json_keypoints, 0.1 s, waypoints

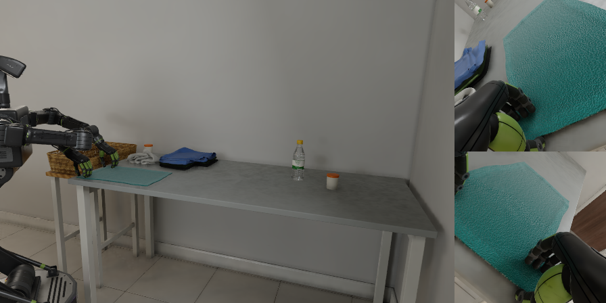R 322 132 815, 6 5 -100, 86 -51 3, 40, tips 15 20 124, 21 74 125, 4 75 124, -12 74 122, -27 77 109. L 452 280 816, 3 3 -100, -81 59 -1, 39, tips 15 -20 124, 21 -74 125, 4 -74 125, -12 -74 121, -27 -75 109. Base. Camera 391 -1703 1314, 37 91 -21, 93 -37 2
{"right": {"points": [314.7, 126.5, 935.1, 296.4, 147.7, 814.6, 347.7, 117.2, 816.3], "thumb": [15.2, 19.6, 124.3], "index": [21.2, 73.8, 125.4], "middle": [4.3, 74.6, 124.4], "ring": [-12.4, 73.9, 121.7], "little": [-27.5, 76.9, 109.4]}, "left": {"points": [448.2, 277.3, 935.6, 428.6, 297.8, 815.4, 475.9, 263.2, 816.1], "thumb": [15.2, -20.3, 124.2], "index": [20.8, -73.9, 124.7], "middle": [4.3, -73.9, 124.8], "ring": [-12.1, -74.1, 121.4], "little": [-27.3, -75.3, 108.8]}, "base": [0.0, 0.0, 0.000]}

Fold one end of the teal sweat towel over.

{"right": {"points": [317.7, 123.1, 931.1, 300.9, 143.4, 811.2, 346.0, 116.6, 811.8], "thumb": [15.2, 23.5, 124.3], "index": [21.2, 68.8, 125.4], "middle": [4.3, 71.2, 125.4], "ring": [-12.4, 68.9, 121.7], "little": [-27.5, 72.9, 109.4]}, "left": {"points": [451.7, 276.3, 931.8, 433.3, 295.6, 811.8, 475.9, 264.5, 811.9], "thumb": [15.2, -23.6, 124.2], "index": [20.9, -71.2, 124.7], "middle": [4.3, -70.0, 124.8], "ring": [-12.1, -69.8, 121.4], "little": [-27.3, -69.4, 108.8]}, "base": [0.0, -0.1, 0.000]}
